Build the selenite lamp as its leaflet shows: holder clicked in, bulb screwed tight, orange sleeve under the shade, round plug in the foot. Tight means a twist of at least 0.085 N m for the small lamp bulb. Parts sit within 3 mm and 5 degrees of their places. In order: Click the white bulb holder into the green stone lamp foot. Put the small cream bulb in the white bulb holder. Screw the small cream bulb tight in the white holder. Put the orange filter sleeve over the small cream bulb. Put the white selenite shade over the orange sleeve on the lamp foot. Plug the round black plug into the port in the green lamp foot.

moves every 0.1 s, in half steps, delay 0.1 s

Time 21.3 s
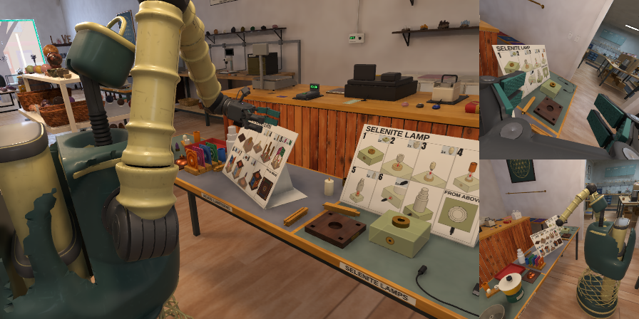C520 R524563504583526451451492413112e463471441

hold
B500500502
B500500507
B500500514
B500500521
R500500502 B500500528
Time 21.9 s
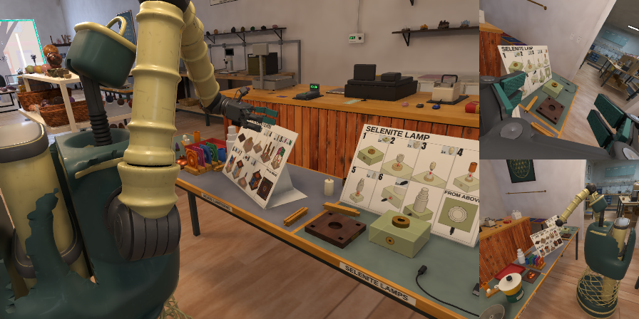C520 R522563508585526453454492412112e463471443

B500500535
R498500502 B500500541
B500500547
B500500553
B500500559
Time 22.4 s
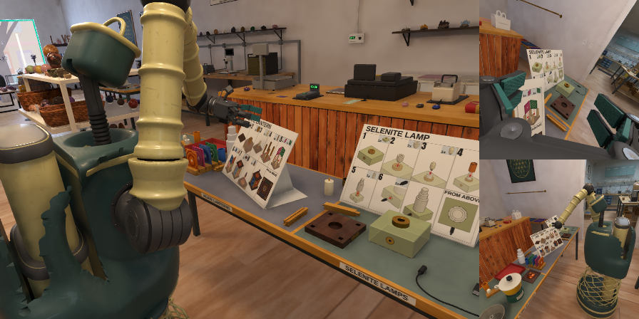C520 R510563525591526466467492406112e462471451

R500500502 B500500564
B500500568
B500500572
B500500575
R498500500 B500500578
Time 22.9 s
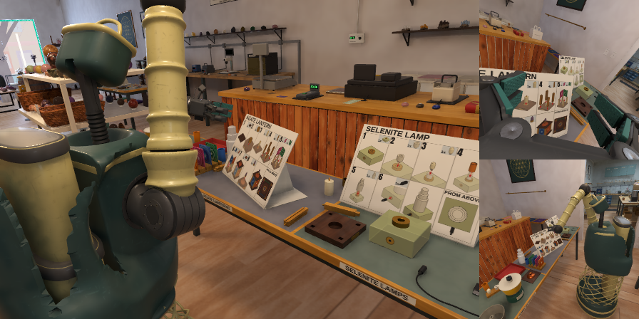C520 R485563551596526490492492401112e457471467

B500500581
B500500583
B500500584
B500500585
B500500585
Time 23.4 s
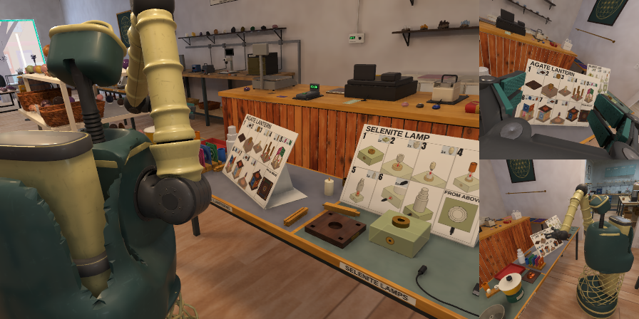C520 R447563572595526520523492403112e446471483

B500500584
B500500583
B500500582
B500500579
B500500576
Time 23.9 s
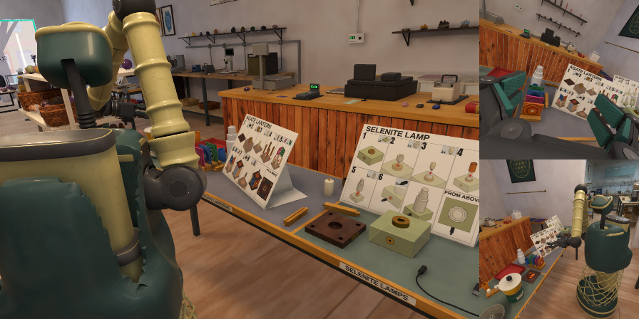C520 R404563580584526548552492415112e430471495

B500500573
B500500569
B500500564
B500500560
B500500555
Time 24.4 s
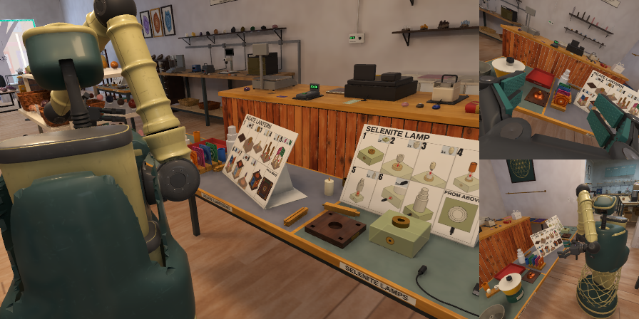C520 R367563576568526568572492431112e414471501

B500500549
R502498500 B500500542
B500500536
R502500500 B500500529
B500500523
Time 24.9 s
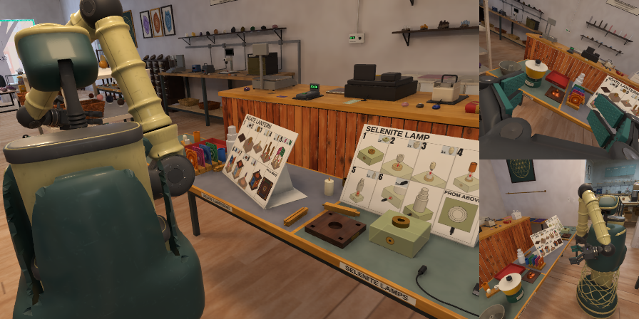C520 R345563569556526579582492444112e404471503

R502500500 B500500516
B500500509
B503500503
B511500500
B524500499
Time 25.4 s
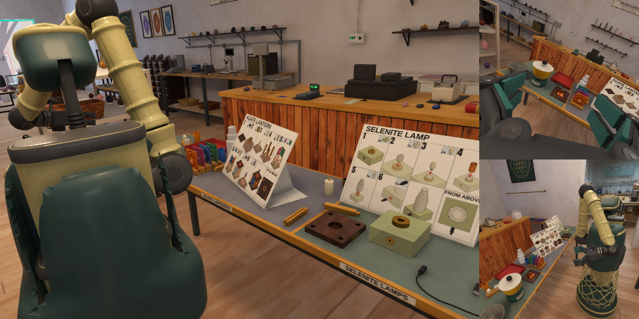C520 R340563567553526581585492448112e400471504

B537500499
B548500499
B556500499
R500500502 B560500499
B562500499
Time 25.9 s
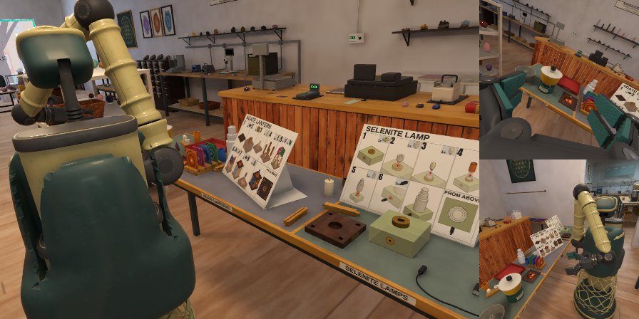C520 R329563589553526581585492447112e390471522

B560500499
B554500499
B546500500
B535500500
B521500500
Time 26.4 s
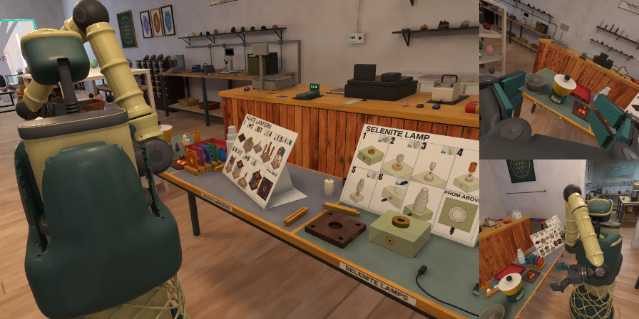C520 R315563614553526581584492447112e376471548

B508500497
B502500486
B500500469
R501502504 B499500454
B499500446
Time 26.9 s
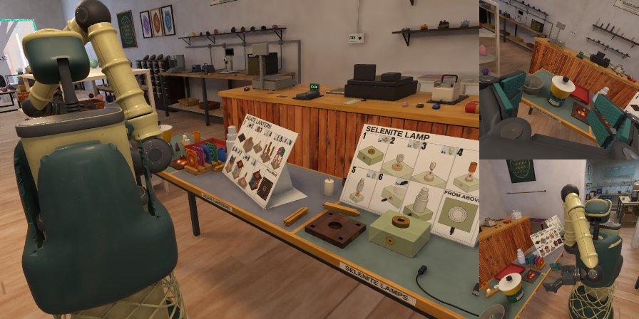C520 R321563621558526577581492442112e376471553

R504498499 B499500448
R500500498 B500500459
B500500477
R496500499
hold
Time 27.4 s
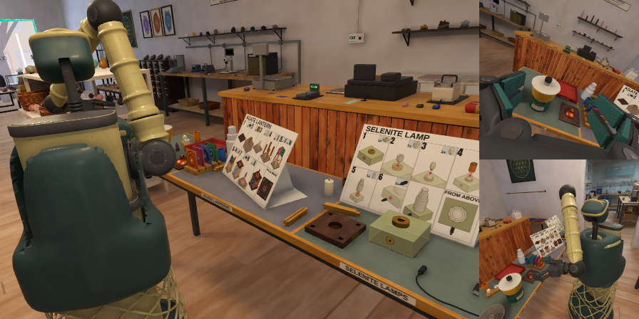C520 R341563627568526568572492431112e386471552

hold
R498500500
R498500500
hold
hold
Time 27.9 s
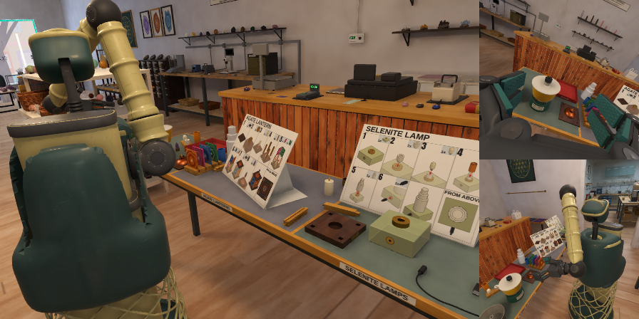C520 R340563626568526568572492431112e386471551

R504500503500500500460
R514504514493498505460e540500540
R528506529488496510460e581504579
R539510538481494517460e603504578
R537510536478494523500e608504559
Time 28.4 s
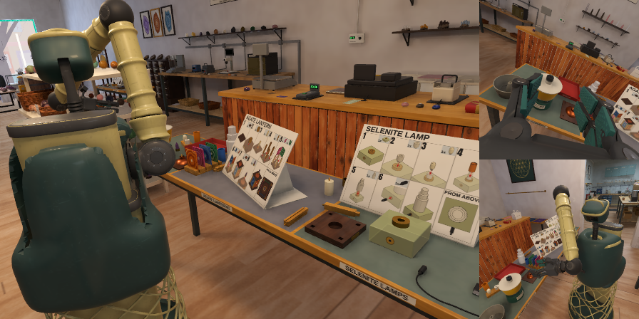C520 R344565630565534568574491433065e394471560

R528506529476492527500
R526508528476492527500
R528508529476492527500
R526508526476490527500
R523506524477490529500e613530543
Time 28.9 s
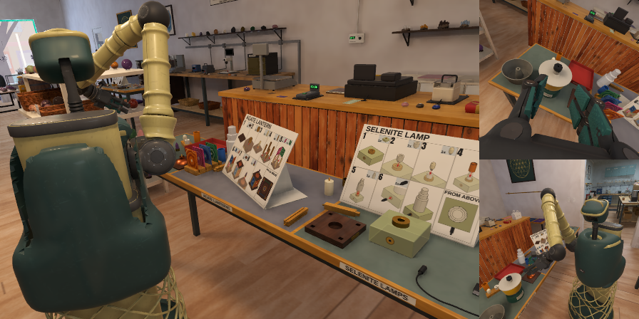C520 R352567639549562561580495440052e423474574

R523506524477490529500e613538543
R524508526478490527500e609542541
R524506526478488527500
R524506526477488529500
R526508526477488529500
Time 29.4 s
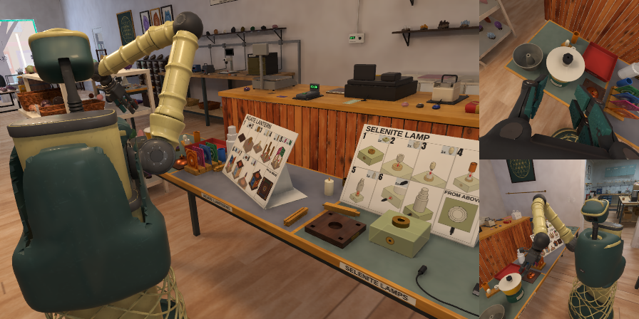C520 R359569646524584549586505449052e453484585

R530508531480486527500
R533506535480484527500
R544510543482482526500e602586532
R554512555485478520500e597590529
R565516566491476509500e576576522
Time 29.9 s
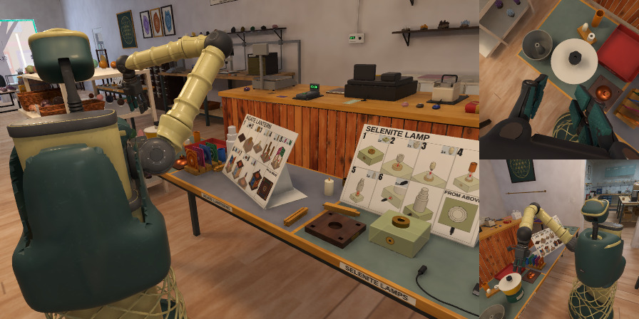C520 R369571656496594533590518460052e480502593

R570518571498476498500e554558514
R570522573503478490500e541546510
R572524574506478487500e533542509
R574530574506478485500e527538510
R572534574507478483500e523534510
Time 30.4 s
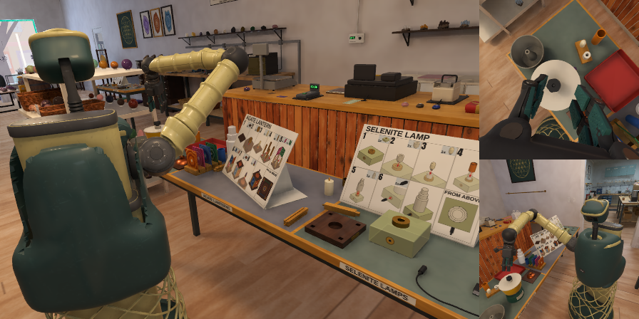C520 R388577676493595531597514481052e495519598

R568540571509478479500e517528511
R566548569511480477500e513526510
R563558562509482481500e513528510
R558568557506482485500e514534512
R545578547501482492500e515530510
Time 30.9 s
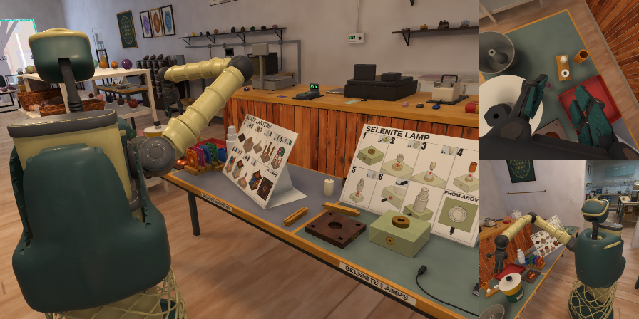C520 R406591694502593537600498500052e501528601

R531588535498484500500
R517586521497486504500
R506578511497488506500
R499556508497492504500
R497538508
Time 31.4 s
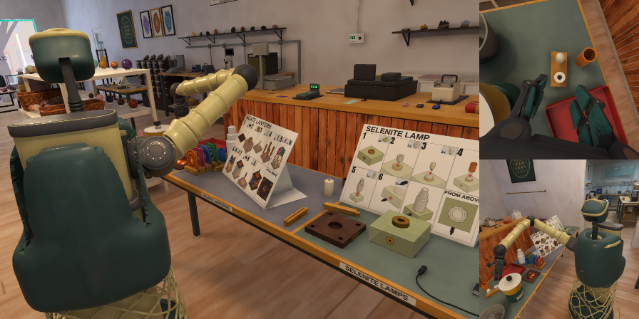C520 R413613702496594534599499514052e504537604

R495516505500500502500
hold
hold
hold
hold
hold
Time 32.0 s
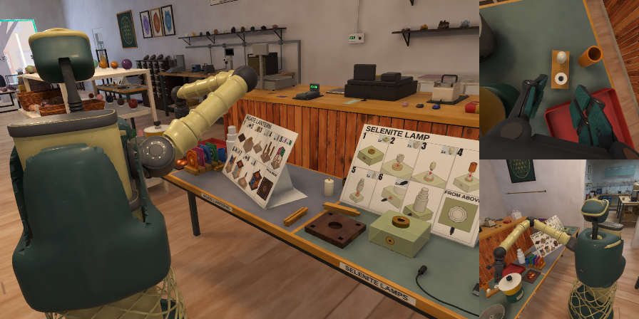C520 R412616703495594534599500514052e504539605

hold
R498498498
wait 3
R500518510e499512508
R501538520
R500554528
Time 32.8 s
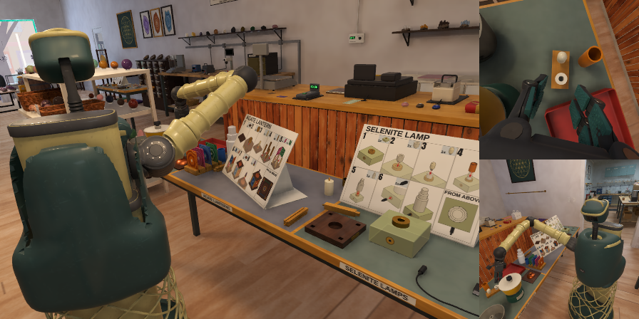C520 R412617703495594534599500514052e504540606

R498558528502498500500
R497550522
R496542514e491516519
R497532510e494516515
R499524508
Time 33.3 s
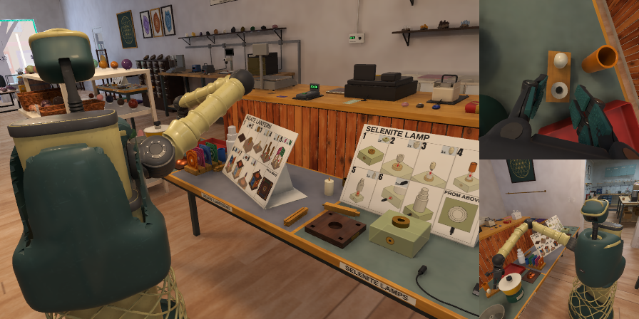C520 R412631710495594534599500515052e500544612

R499510504500500500500
hold
hold
R498498500500500500460
R498500500500500500460
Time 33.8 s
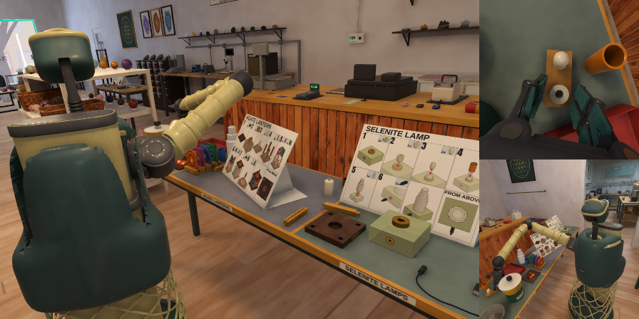C520 R412635711495594534599500515052e499545613

R498500500500500500460
R500498498500500500469
R500494498
R498474500
R496450499
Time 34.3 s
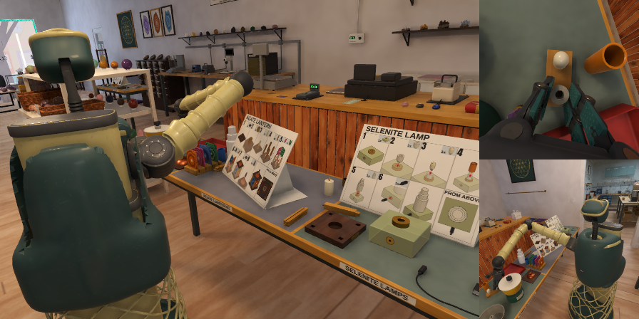C520 R412634711495594534599500515029e499545613

R493424493e504480484
R490408486e503474480
R487402482e499466480
R479400477e495462481
R478400474e493462481
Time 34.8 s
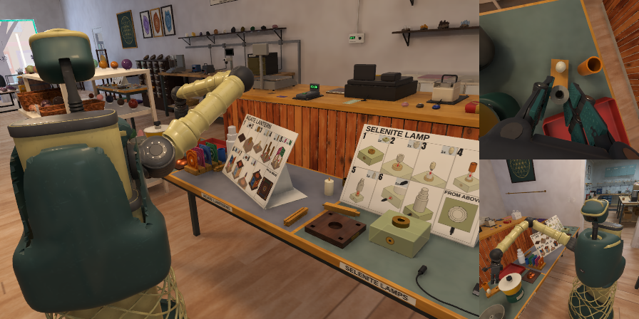C520 R410615709495594534599500515029e500538609

R477404476e493464483
R481416479e492470487
R483430481e490472488
R488450486e491480491
R491464491e495486493
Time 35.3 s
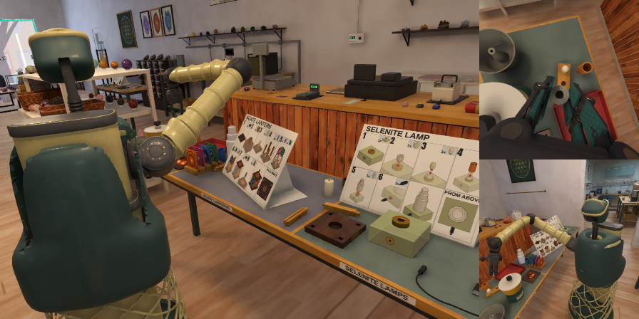C520 R405591703495594534599500515029e499529604

R495482495e496492497
R498492500e498498500
Re500500500
hold
hold
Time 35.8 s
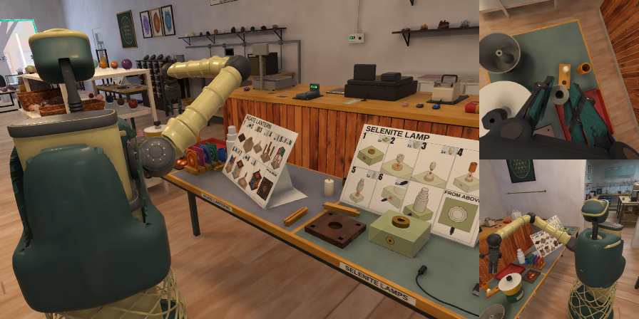C520 R404586702495594534599500515029e498528603

B500500497
B500500491
B500500484
B500500477
R500500498 B500500471
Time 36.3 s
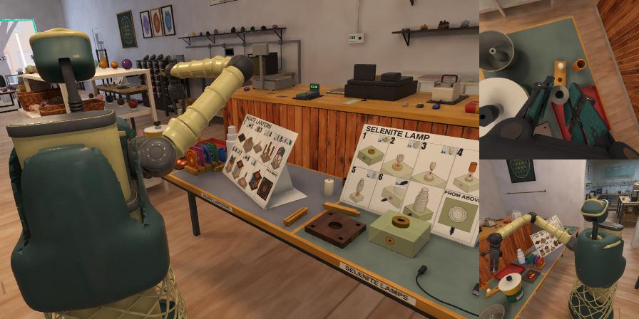C520 R411586700496594534599500512029e501527600

B500500465
R502498498 B500500459
B500500453
B500500448
B500500443
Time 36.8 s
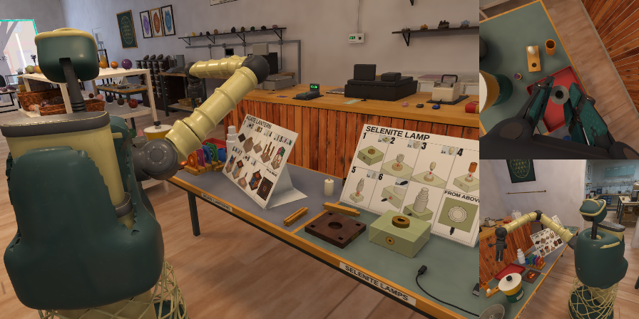C520 R443586692501594534600500497029e515528581

B500500438
R500498498 B500500433
B500500429
B500500426
R498498498500502498500 B500500423
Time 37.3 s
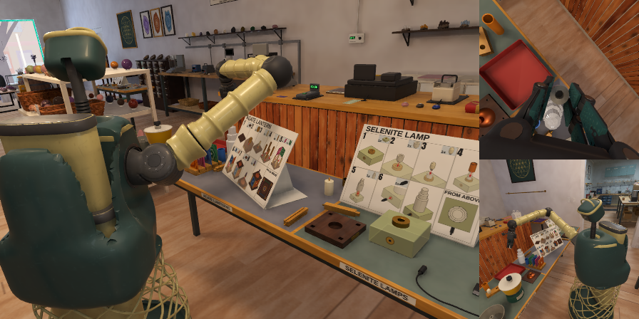C520 R491586668509594533596500472029e533528544

B500500421
B500500418
B500500416
B500500416
B500500415
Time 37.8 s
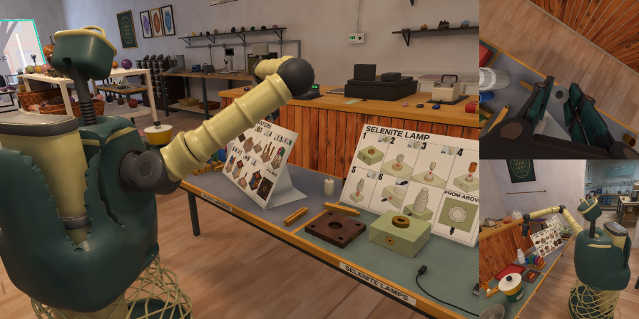C520 R539586623519594528583500444029e541527493

B500500415
B500500415
B500500416
B500500418
B500500420
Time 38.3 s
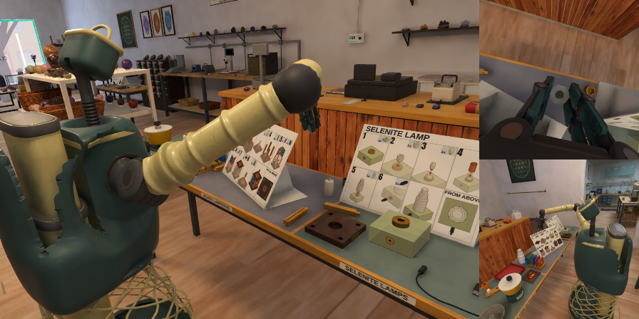C520 R573586564527594521561500421029e534527439

B500500422
B500500425
B500500428
B500500432
B500500437
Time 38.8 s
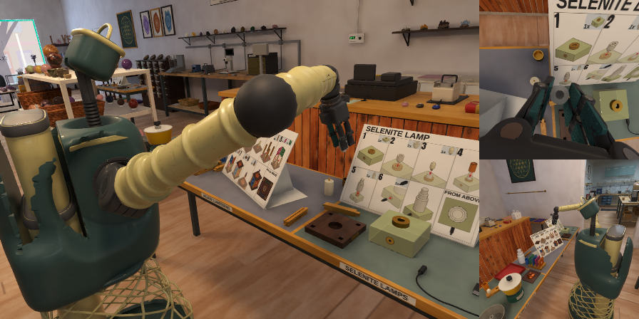C520 R586586504532594512536500407029e513527395

R499500504 B500500442
B500500447
B500500452
B500500458
B500500464
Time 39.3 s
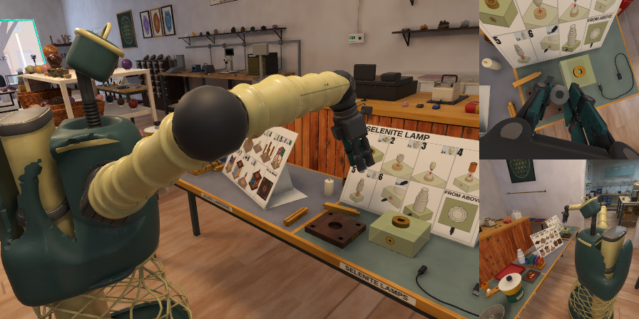C520 R584586461534594505517500401029e490527367

R499498504 B500500470
B500500476
B500500482
R501500504500498500500 B500500489
hold
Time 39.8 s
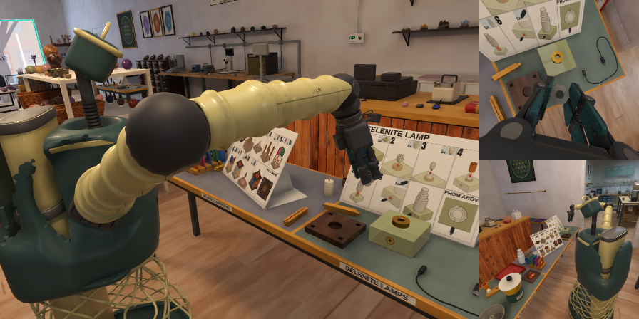C520 R581586441534594502507500400029e476527356

hold
hold
hold
hold
R506496503
R511496506
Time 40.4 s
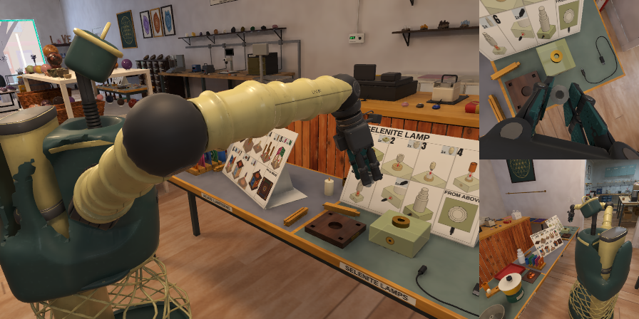C520 R581586441534594502508500400029e475527355

R525512512
R536534514
R550556518500502500500
R561566521e549516538
R563570524500502498500e555522541
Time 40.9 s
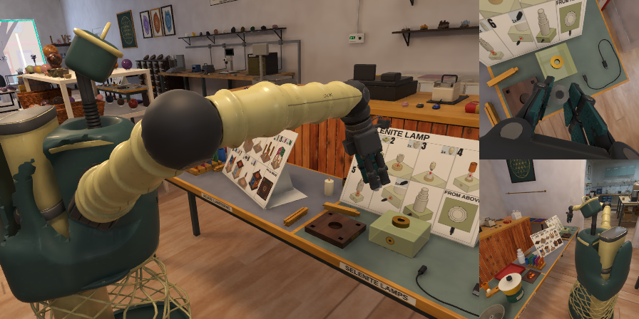C520 R589592444534594502507500400029e482527361

R559568523500502498500e551522538
R546562517e540520530
R530556513500502498500e529520521
R515544506
R506532503
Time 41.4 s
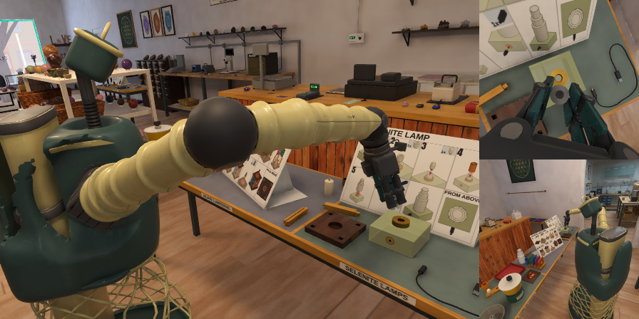C520 R603610449534594501505499400029e494533371

R500516502
hold
hold
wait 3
R498498498
hold
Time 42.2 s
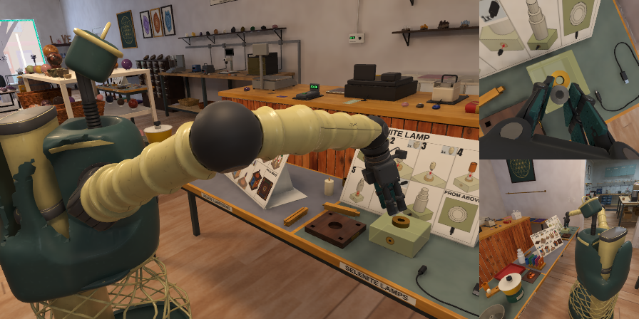C520 R603615449534594501505500400029e495534371

hold
R500500502
hold
R502500502
R514504502
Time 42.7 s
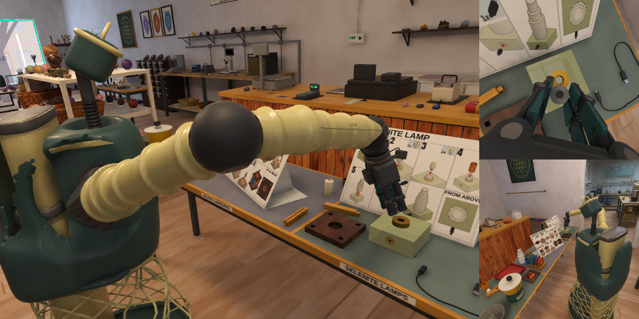C520 R603615449534594501505500400029e495534371

R526510504
R531516507500500502500
R527516506
R516516504
R506514501
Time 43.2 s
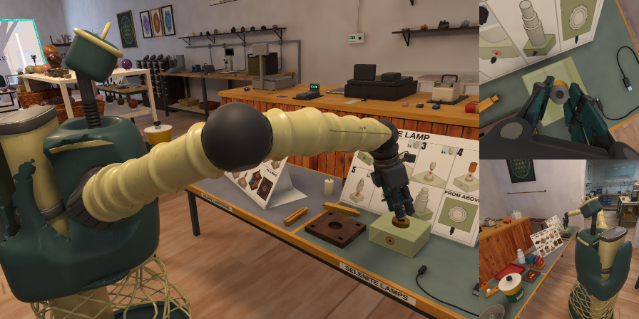C520 R610619450533594501505499400029e499536376

R500514500
R498514502
R500518502
R500520502e505514495
R500524502
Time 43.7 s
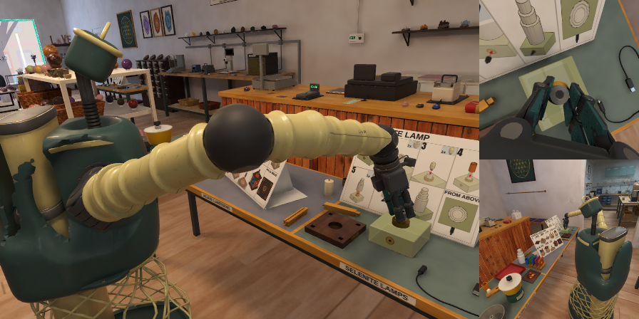C520 R610621450534594501505499400029e500537376

R500528502
hold
hold
R500510502
R500502502
R500498502
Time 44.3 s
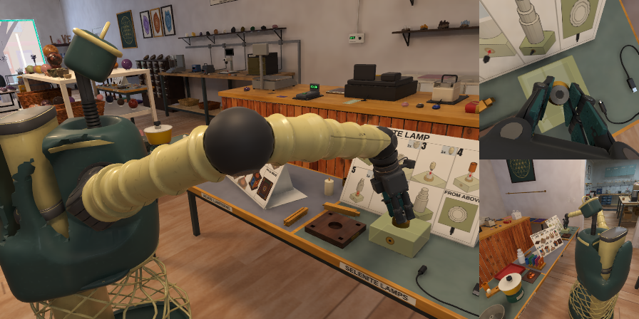C520 R610622450535594501505499400029e500538375

R501496504
hold
R500496502
hold
R500496502
R499496504500500500522
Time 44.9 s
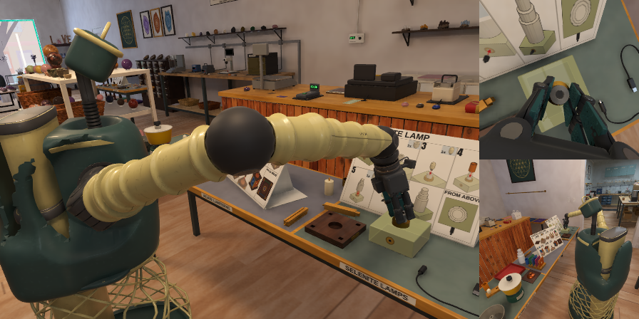C520 R610622450533594501505499400029e500538376

R500496502
hold
hold
R500496500
R498478500
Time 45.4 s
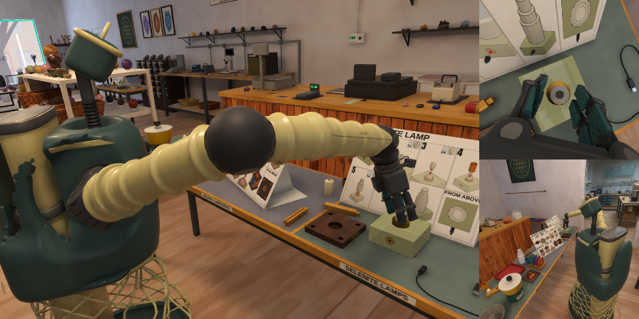C520 R610622450533594501505499400051e500538376

R496456499
R484436496e478482487
R471426492e467478475
R453426487500500498500e459474465
R442428483e451472460
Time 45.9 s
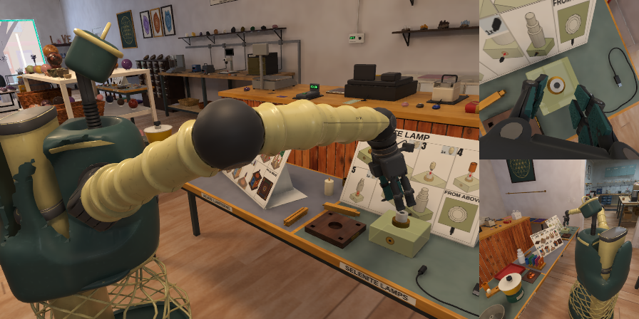C520 R606608448534594501505500400051e496534373

R436432480498500500500e448476458
R439436479498500500500
R446444482
R456454485
R467466491
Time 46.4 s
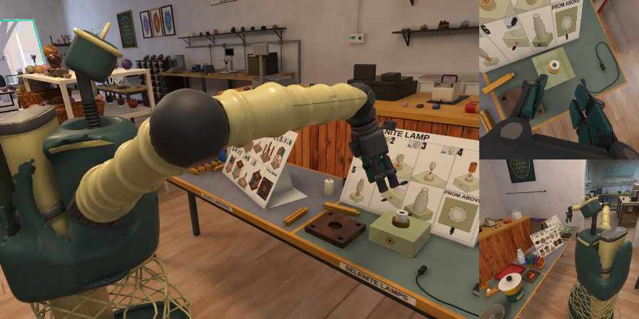C520 R591591443536593501505499400051e483527362

R479478491
R489488494
hold
hold
hold
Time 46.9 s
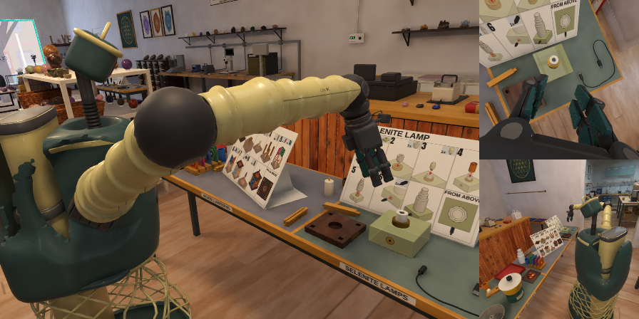C520 R587587441535594501505499400051e478526359

R500500502
hold
R499500504
hold
R500500502
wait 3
B500500503
